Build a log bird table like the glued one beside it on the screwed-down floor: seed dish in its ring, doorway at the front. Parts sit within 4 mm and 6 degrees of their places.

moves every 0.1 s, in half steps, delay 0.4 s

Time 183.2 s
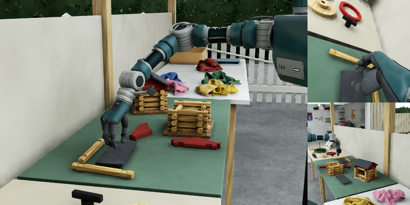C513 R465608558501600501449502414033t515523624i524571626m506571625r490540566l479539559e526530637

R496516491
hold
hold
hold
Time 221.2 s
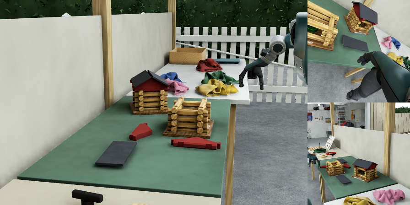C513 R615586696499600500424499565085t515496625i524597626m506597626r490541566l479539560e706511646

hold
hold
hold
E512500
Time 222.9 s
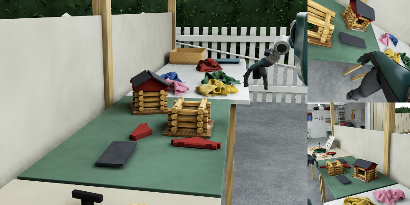C513 R617586696499600500425499566085t515496625i524597626m506597626r490541566l479539560e707511645

R492462496
R460450487500496500500
R422452472500494500500e472502544
R388472460500488500500e450518574
R373494455500484500500e430526590
R368512454499482498500e409524600
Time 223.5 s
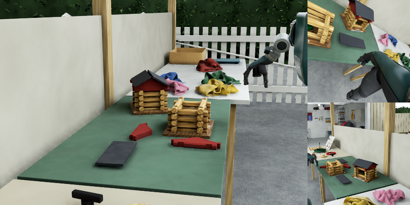C513 R616581696499600501425499566085t515496625i524597626m506597626r490541566l479539560e706509646

R368518451499480498500e398524596
R369520453500480500500e386522588
R371522452500478500500e380524577
R371522452500476500500e375522566
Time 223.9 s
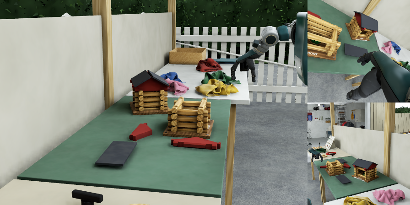C513 R594576688499600501419499559085t515496625i524597626m506597626r490541566l479539560e693513663

R371522452500476500500
R372522453501476502500
R374520452501476502500
R374520452500476500500
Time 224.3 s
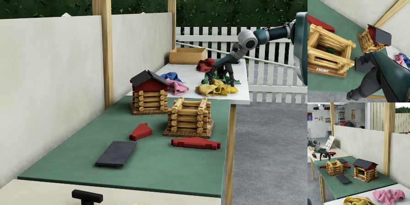C513 R568581679500600500411500546085t515496625i524597626m506597626r490541566l479539560e668517679

R374520452500476500500
R375520453500476503500
R375520453500476503500e376516486
R376524455501478502500e376514476
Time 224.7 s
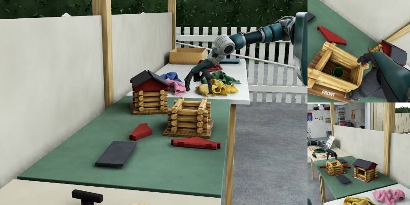C513 R541585670500600500405500530085t515496625i524597626m506597626r490541566l479539560e640522686

R376530455501480502500
R383548457501480502500
R395566462501482502500
R422588472501484502500
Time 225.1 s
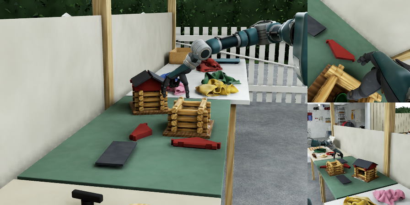C513 R515589660501600500401501514085t515496625i524597626m506597626r490541566l479539560e614525683

R445598481501488502500
R474584491e460542465
R492560496500498503500e480526480
R504530502
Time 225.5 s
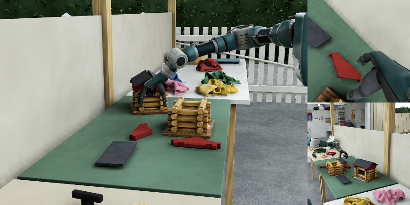C513 R492600652501600500400501500085t515496625i524597626m506597626r490541566l479539560e592533673

R506512500501500502500
R502498499
hold
hold
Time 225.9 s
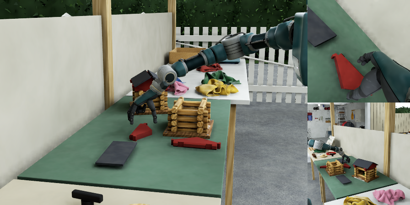C513 R486616650501600500400501495085t515496625i524597626m506597626r490541566l479539560e587539669

hold
R505498496
R506496495
hold
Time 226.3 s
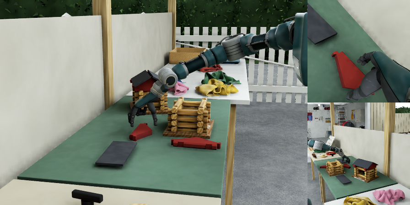C513 R486617650500600500400500495085t515496625i524597626m506597626r490541566l479539560e587539669

hold
hold
R499516498500498500500
R496534498
R497544497
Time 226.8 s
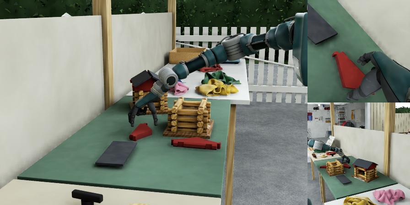C513 R487616650500600500400500496085t515496625i524597626m506597626r490541566l479539560e587539669

R500538497
R503522497
hold
hold
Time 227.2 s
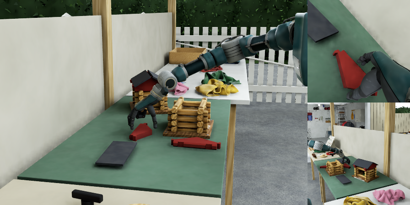C513 R486622650501600500400501495085t515496625i524597626m506597626r490541566l479539560e585542667

R503498497
Rt500501500i500499500m500498500
Rt500504500i500496500m500496500
Rm500496500
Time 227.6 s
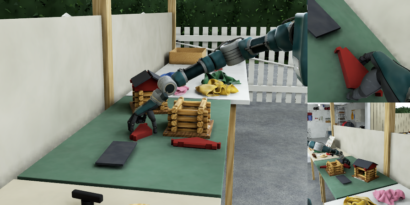C513 R486625650500600500400500495085t515496625i524597626m506597626r490541566l479539560e585543666

Rt500503500i500496500m500495500
Rt500503500i500497500m500495500
Rt500503500i500500499m500495500
Rt500498500i500502500m500495500
Rm500495500
Rt500507500i499495500m500497499r500500499
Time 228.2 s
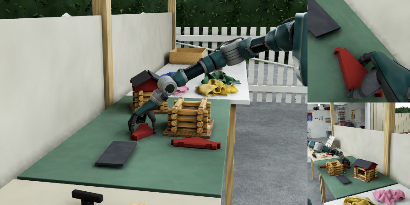C513 R486625650500600500400500495077t515500625i524593626m506591626r490541566l479539560e585543666

Rt500517500i499490500m500495499r500500497l500500498
Rt501523500i499488501m500492499l501500497
Rt501520500i500490501m500490499r500500497
R502494496t501521499i500488500m500488498r500500497l501501497
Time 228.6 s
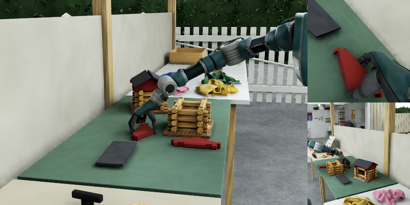C513 R486625650500600500400500495077t515499625i524594626m506586626r490541566l479539560e585543666

R500480497
R500462497r500500497l500500498
R505434496500510500500i499490500l500500498
R510414494500522500500r499500497l500500498
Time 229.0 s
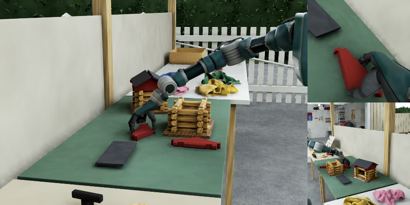C513 R486625650500600500400500495071t515503625i524591626m506587625r490540562l479539557e585543666

R518400493500544500500e521452525
R529400491499560498500r500501498l500501498e514454520
R540408492499570498500
R552424493500574500500
